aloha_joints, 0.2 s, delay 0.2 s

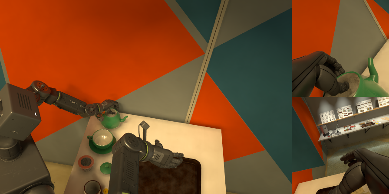R joints -19 129 43 128 -109 69 -23, 517 -225 1240, 69 40 -60, 43 -90 -10, 81, tips 13 -10 103, 18 89 104, 3 90 105, -11 90 102, -24 88 86. L joints 59 50 -98 67 -35 -31 143, 663 376 794, 57 -5 -82, -80 -28 -53, 20, tips 13 -23 104, 17 -56 105, 4 -55 105, -10 -56 102, -23 -57 91. Torso joints 724. Base. Camera 23 -654 2092, 46 56 -69, 83 -55 11
[1.026, 0.866, -1.717, 1.163, -0.608, -0.537, 2.505, 0.25, 0.013, -0.023, 0.104, 0.017, -0.056, 0.105, 0.004, -0.055, 0.105, -0.010, -0.056, 0.102, -0.023, -0.057, 0.091, -0.333, 2.248, 0.747, 2.227, -1.906, 1.200, -0.393, 1.00, 0.013, -0.010, 0.103, 0.018, 0.089, 0.104, 0.003, 0.090, 0.105, -0.011, 0.090, 0.102, -0.024, 0.088, 0.086, 0.724, 0.000, 0.000, 0.000]

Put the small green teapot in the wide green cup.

[1.017, 0.854, -1.711, 1.138, -0.622, -0.532, 2.517, 0.10, 0.013, -0.028, 0.104, 0.017, -0.049, 0.105, 0.004, -0.047, 0.105, -0.010, -0.048, 0.102, -0.023, -0.049, 0.091, -0.333, 2.247, 0.747, 2.227, -1.907, 1.200, -0.393, 1.00, 0.013, -0.010, 0.103, 0.018, 0.089, 0.104, 0.003, 0.090, 0.105, -0.011, 0.090, 0.102, -0.024, 0.088, 0.086, 0.724, 0.000, 0.000, 0.000]
